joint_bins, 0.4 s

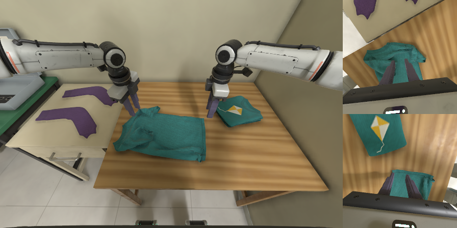R joints 93 30 -100 79 95 -83 -35, 539 -173 116, -1 0 -100, -99 12 1, 41. L joints 101 31 -112 84 99 -71 -60, 546 168 116, 8 -3 -100, 94 -34 9, 34. Torso joints 336. Base. Head 0 49. Camera 148 0 542, 66 0 -75, 0 -100 0

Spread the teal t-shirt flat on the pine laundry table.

126 123 128 120 127 129 125 81 124 120 130 116 129 128 119 74 128 128 128 128 128 128
